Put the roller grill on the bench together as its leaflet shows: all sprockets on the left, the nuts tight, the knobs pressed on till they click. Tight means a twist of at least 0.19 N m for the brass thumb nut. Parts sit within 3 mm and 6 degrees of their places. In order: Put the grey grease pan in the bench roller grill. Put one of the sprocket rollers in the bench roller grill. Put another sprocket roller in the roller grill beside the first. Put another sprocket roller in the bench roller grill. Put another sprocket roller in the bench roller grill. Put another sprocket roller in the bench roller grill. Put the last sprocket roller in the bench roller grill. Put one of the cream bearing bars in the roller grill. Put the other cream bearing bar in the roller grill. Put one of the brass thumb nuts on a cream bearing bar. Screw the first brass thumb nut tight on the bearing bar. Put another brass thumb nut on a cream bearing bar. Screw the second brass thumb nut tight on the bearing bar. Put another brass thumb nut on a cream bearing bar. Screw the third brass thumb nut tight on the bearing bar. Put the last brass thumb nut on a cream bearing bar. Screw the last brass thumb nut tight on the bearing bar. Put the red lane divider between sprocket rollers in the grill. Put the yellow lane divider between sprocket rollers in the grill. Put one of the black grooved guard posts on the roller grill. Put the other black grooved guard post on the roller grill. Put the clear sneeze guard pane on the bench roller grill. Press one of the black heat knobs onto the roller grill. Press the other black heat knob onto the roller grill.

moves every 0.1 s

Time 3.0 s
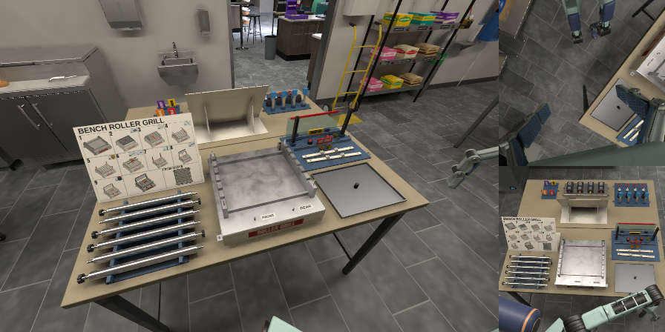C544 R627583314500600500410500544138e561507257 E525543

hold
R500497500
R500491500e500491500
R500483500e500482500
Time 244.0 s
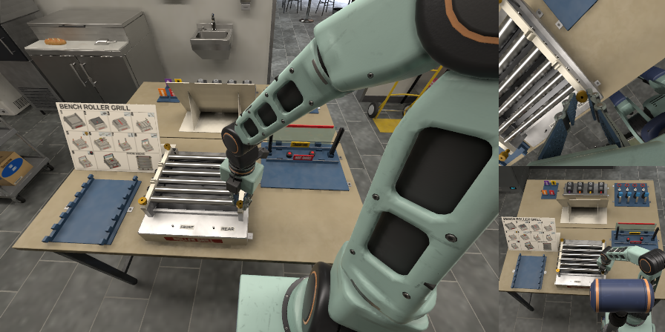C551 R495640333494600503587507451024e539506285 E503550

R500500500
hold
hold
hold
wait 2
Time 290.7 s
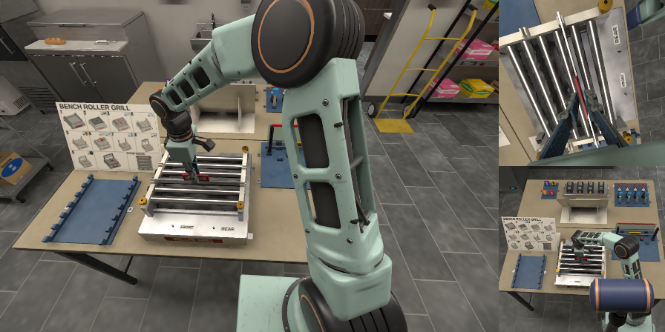C551 R457637357500600500494500400016e517522312 E503550

R502466501
R507458505
R516467511
R528500519
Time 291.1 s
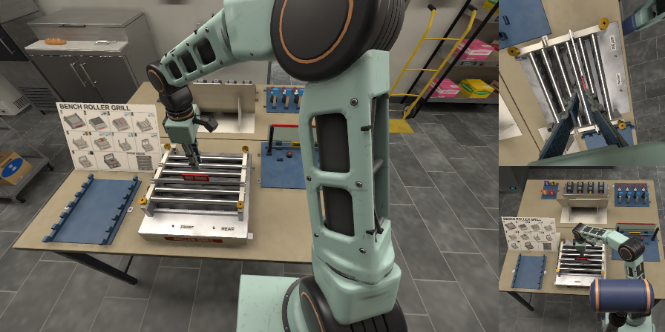C550 R462623361499600501494501400016e521517306 E503550

R538526526
R546526533
R551514535
R554509535
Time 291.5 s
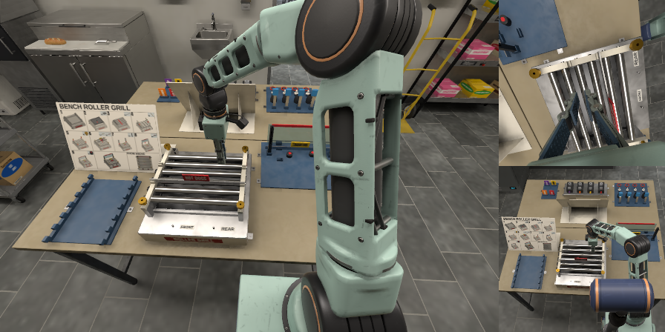C551 R483632374500600500494500400016e529520312 E503550

R554509537
R551509537
R553510537500501499500
R553509536
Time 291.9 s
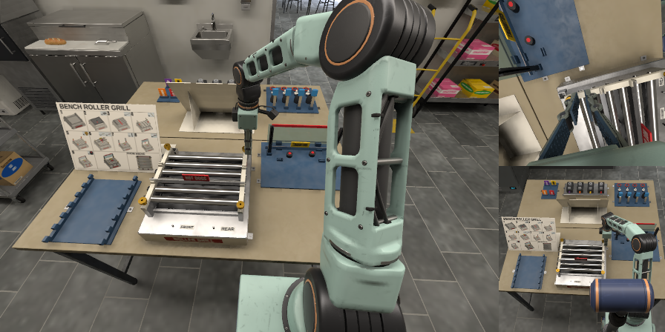C551 R506636390500600499493499400016e538525318 E503550

R553509536501500500503
R552509536501500500500
R553510537
R552510536
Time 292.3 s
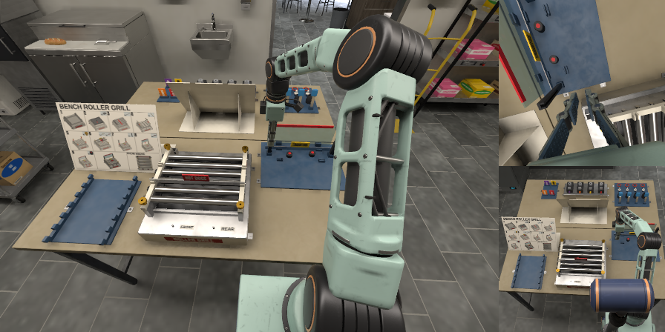C551 R529640405500600499493499400019e548533326 E503550

R554509537
R553509536
R554510537
R552510536
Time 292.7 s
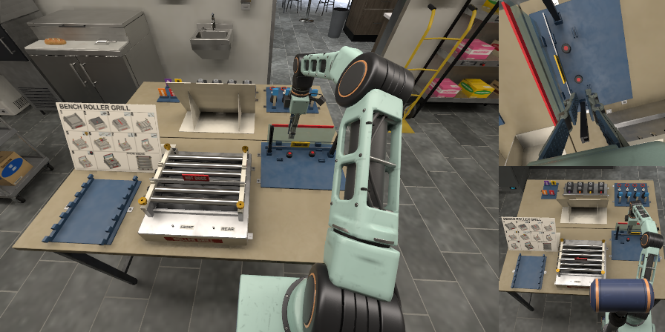C551 R553644420500600499493499400019e556548335 E503550

R549510534
R538512527
R526513518
R512512509
